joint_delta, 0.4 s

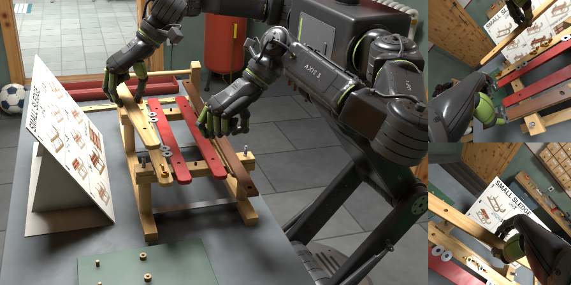R joints 97 13 -84 81 61 -84 67, 582 9 243, 0 -1 -100, 100 2 0, 24, tips 14 25 124, 23 64 125, 6 64 125, -10 43 56, -22 42 51. L joints 85 58 -72 133 62 -91 71, 420 193 213, 0 0 -100, -100 0 0, 21, tips 17 -22 106, 17 -72 108, 6 -44 74, -10 -40 66, -21 -40 59. Torso joints 398. Base. Camera 774 1004 703, -33 -80 -49, -93 36 4

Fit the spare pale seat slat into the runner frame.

R504502501513500493509485t502526492i498489496m500489495r500499500l501500500 L502507503512503498505501t500501501i500500500m500500500r500500500l500500500 B477512488
